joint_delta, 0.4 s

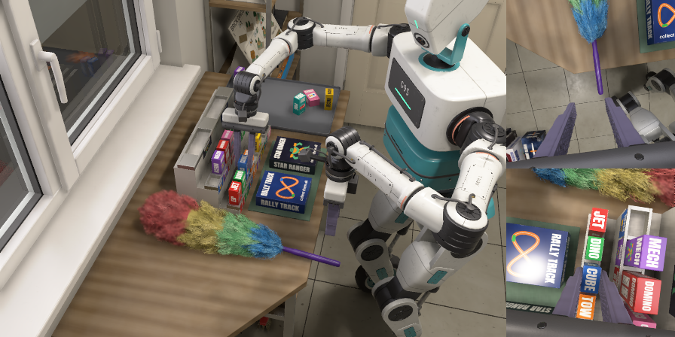R joints 84 37 -89 84 -91 75 164, 549 -152 100, 9 20 -98, 89 -45 -1, 27. L joints 99 54 -89 117 98 -95 37, 397 222 197, 0 0 -100, -45 -89 0, 50. Torso joints 353. Base. Camera 784 1121 1255, -15 -72 -67, -98 21 -1

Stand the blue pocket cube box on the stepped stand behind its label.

R494502498500495494498498 B500500500
